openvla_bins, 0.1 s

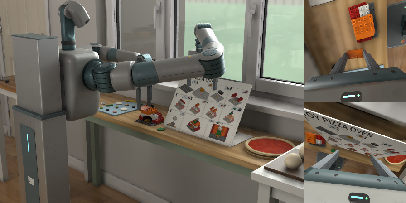R 236 -76 1980, 0 96 26, 81 16 -57, 128. L -45 27 2313, 0 96 27, -75 18 -64, 63. Base. Camera 692, 0 -96 -26

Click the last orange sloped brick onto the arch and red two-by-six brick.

128 128 128 128 128 128 255 133 117 116 129 125 127 101 128 128 128
